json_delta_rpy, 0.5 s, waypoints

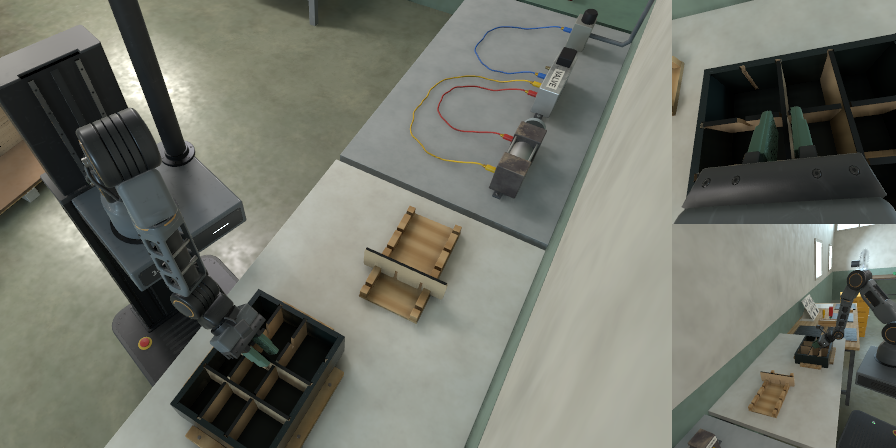R 508 2 944, 78 23 -58, 29 -96 2, 20. Base. Camera 886 -161 1933, -43 40 -81, 68 73 0

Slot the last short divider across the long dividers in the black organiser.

{"arm": {"position": {"x": 4.1, "y": 59.9, "z": 46.7}, "rotation": {"roll": -1.6, "pitch": 5.6, "yaw": 4.0}, "grip": 0.28}, "base": {"forward": 0.1, "left": 0.0, "turn_left": 0.0}}
